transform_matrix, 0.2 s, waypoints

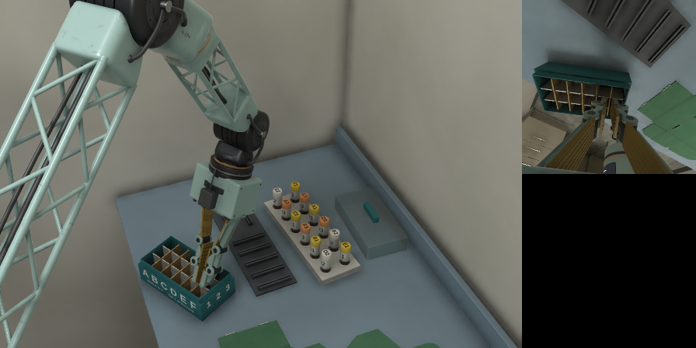R 481 -474 79, -21 37 -90, -87 -49 0, 11. Base. Camera -511 -268 1165, 73 -25 -63, -35 -94 -3
matrix: 0.444 -0.871 -0.212 0.481 -0.789 -0.492 0.369 -0.474 -0.425 0.004 -0.905 0.079; gripper: 0.011
base: 0.000 0.000 0.000

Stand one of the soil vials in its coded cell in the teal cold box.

matrix: 0.444 -0.871 -0.212 0.481 -0.789 -0.492 0.368 -0.474 -0.424 0.004 -0.906 0.078; gripper: 0.026
